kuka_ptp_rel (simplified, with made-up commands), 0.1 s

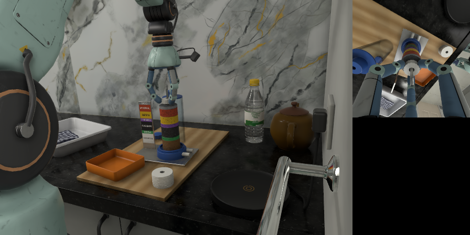R joints 11 26 86 1 62 -167, 525 -98 199, -1 0 -100, -91 41 1, 33, tips 0 -24 147, 22 12 147, -20 11 147. Torso joints 286. Base. Camera -265 -252 369, 95 16 -28, 14 -99 -7

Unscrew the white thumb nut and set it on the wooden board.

PTP_REL {A1 0.03, A2 0.01, A3 -0.02, A4 0.08, A5 0.01, A6 7.45}
GRIP(41.6)
SET_thumb({thumb_x 0.0, thumb_y -1.6, thumb_z 0.1})
SET_index({index_x 1.1, index_y 0.9, index_z 0.1})
SET_middle({middle_x -1.5, middle_y 0.9, middle_z 0.1})
